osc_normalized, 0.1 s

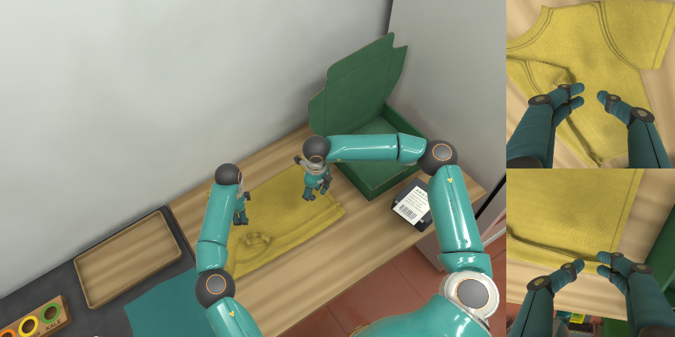R 561 -177 103, 0 1 -100, 24 -97 -1, 17, tips 0 -18 145, 12 17 147, -12 16 147. L 651 49 82, 1 0 -100, 85 -53 1, 18, tips 0 18 145, 12 -17 146, -12 -17 147. Base. Camera 76 184 1189, 52 -19 -83, -54 -83 -15

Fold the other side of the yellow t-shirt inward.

[0.010, -0.001, -0.004, -0.001, 0.000, 0.117, 0.72, 0.000, 0.000, 0.000, 0.000, 0.000, 0.000, 0.000, 0.000, 0.000, 0.000, 0.000, 0.000, 0.000, 0.000, 0.000, 0.71, 0.000, 0.000, 0.000, 0.000, 0.000, 0.000, 0.000, 0.000, 0.000, 0.000, 0.000, 0.000]
